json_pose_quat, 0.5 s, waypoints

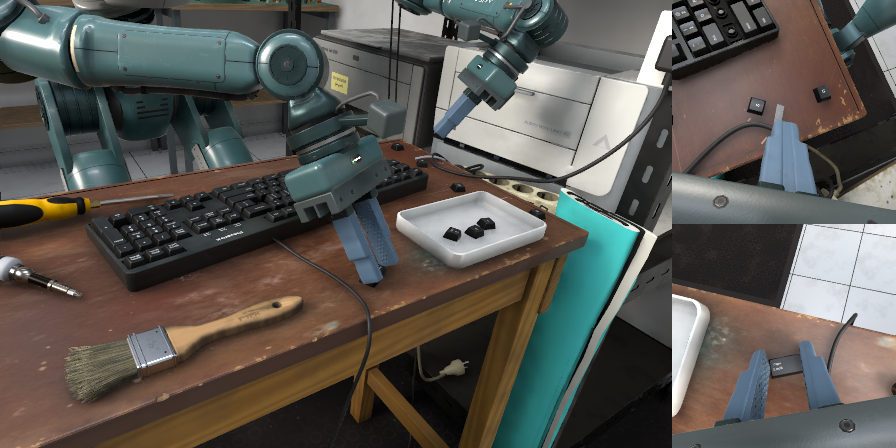R 653 -45 20, 50 16 -85, 31 -95 0, 28. L 469 290 55, -36 -43 -83, -76 65 0, 0. Base. Camera 921 -359 289, -64 60 -49, 65 75 7
{"right": {"position": [0.653, -0.045, 0.020], "rotation": [0.042, -0.949, -0.153, -0.273], "gripper": 0.028}, "left": {"position": [0.469, 0.290, 0.055], "rotation": [0.264, 0.402, -0.868, 0.124], "gripper": 0.000}, "base": [0.000, 0.000, 0.000]}

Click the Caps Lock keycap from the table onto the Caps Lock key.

{"right": {"position": [0.637, -0.027, 0.052], "rotation": [0.040, -0.950, -0.145, -0.273], "gripper": 0.024}}
